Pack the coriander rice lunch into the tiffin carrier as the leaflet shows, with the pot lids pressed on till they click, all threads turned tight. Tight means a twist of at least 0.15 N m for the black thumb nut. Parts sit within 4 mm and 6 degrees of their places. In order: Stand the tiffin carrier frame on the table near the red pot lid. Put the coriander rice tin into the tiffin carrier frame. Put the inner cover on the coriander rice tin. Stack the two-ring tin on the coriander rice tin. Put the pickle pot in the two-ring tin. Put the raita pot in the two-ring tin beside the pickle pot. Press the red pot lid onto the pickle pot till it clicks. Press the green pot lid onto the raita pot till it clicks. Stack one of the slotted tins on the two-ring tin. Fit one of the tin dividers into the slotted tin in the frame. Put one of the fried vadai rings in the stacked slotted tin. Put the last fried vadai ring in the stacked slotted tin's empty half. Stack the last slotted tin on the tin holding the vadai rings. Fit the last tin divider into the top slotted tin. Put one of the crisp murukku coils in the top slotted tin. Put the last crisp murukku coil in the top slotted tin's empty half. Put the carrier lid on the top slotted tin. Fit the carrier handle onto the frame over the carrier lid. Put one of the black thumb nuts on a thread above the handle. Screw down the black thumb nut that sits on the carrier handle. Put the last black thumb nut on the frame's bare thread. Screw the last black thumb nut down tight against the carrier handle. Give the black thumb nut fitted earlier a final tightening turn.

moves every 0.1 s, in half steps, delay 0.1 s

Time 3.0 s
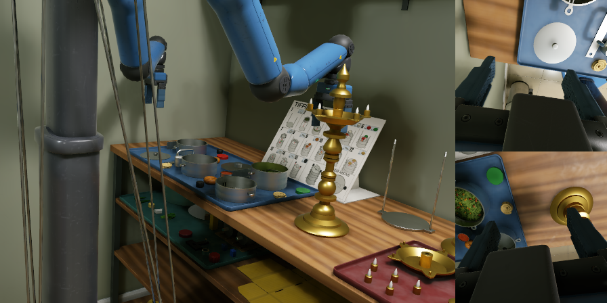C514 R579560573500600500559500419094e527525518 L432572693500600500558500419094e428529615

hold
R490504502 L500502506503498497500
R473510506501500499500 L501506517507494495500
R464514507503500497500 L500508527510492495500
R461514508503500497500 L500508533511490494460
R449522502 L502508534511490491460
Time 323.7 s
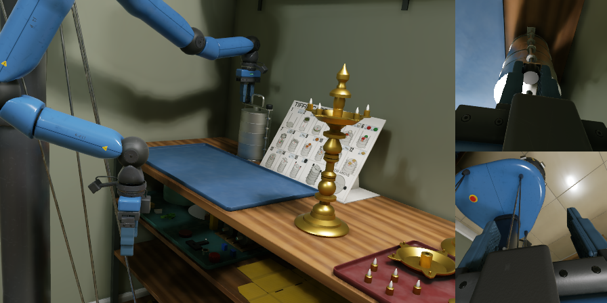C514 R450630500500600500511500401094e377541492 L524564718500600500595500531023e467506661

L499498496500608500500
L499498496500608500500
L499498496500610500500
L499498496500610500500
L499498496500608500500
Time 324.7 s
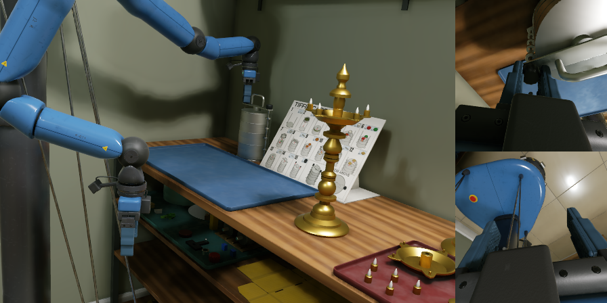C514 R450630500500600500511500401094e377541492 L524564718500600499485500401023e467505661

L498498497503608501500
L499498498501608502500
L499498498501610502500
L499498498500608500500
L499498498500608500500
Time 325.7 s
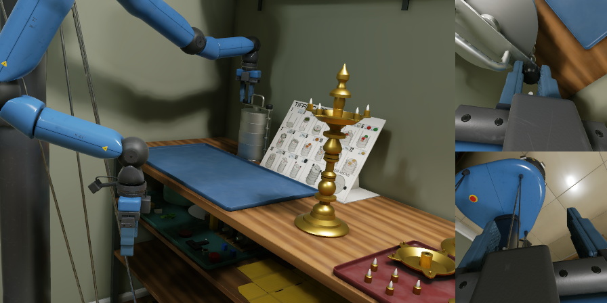C514 R450630500500600500511500401094e377541492 L524564718500600500412500547023e467506661

hold
hold
hold
L499500498
hold
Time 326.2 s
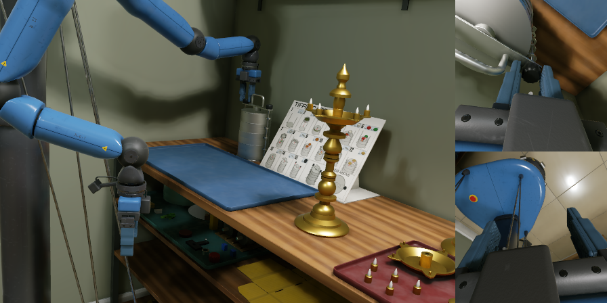C514 R450630500500600500511500401094e377541492 L524564718500600500415500553028e467506661

hold
hold
L500500500500474500500
L500500500500444500500
L500498500500424500500
L500498500500410500500
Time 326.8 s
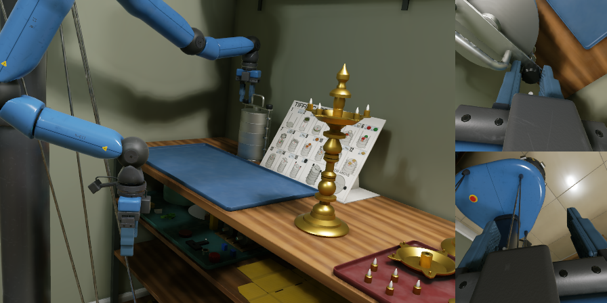C514 R450630500500600500511500401094e377541492 L524564718500600501402500520028e467506661

L498500501499404498500
L498500501499406498500
L498500501498418501500
L500498500498436501500
L500498500500464500500
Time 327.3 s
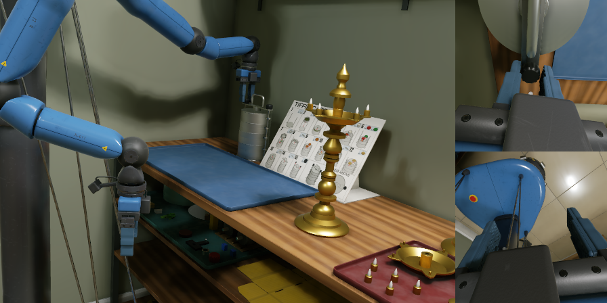C514 R450630500500600500511500401094e377541492 L524564718500600500417500444028e467505661

hold
hold
L500500500500500500495
hold
hold
L500500500500500500495
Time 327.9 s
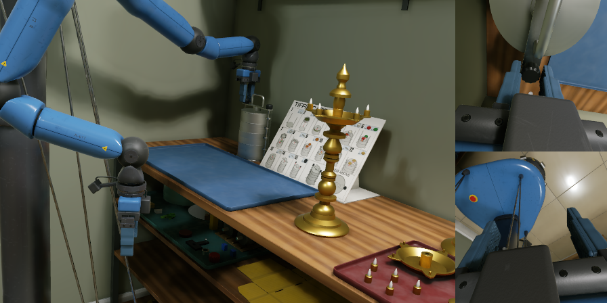C514 R450630500500600500511500401094e377541492 L524564718500600500420500439025e467506661

hold
hold
L499500498500506500500
L499500498500530500500
L499500498500558500500
L499500498500584500500
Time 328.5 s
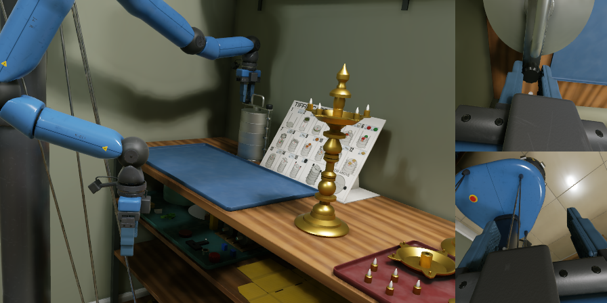C514 R450630500500600500511500401094e377541492 L524564718500600500409500458024e467506661

L500498500500598500505
L500498500500592500500
L500498500500574500500
L499498498502544499500
hold
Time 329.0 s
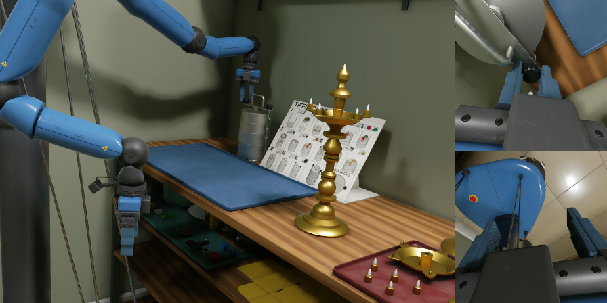C514 R450630500500600500511500401094e377541492 L524564718500600500404500527024e467506661

L500500500500504500500
hold
hold
hold
L500500500500530500500
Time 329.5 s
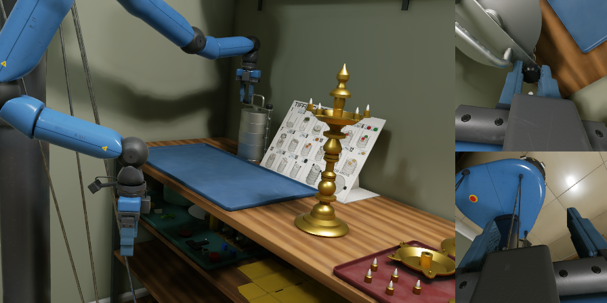C514 R450630500500600500511500401094e377541492 L524564718500600500404500529024e467506661

L500500500500556500500
L500500500500542500500
hold
hold
L499498498500502500510
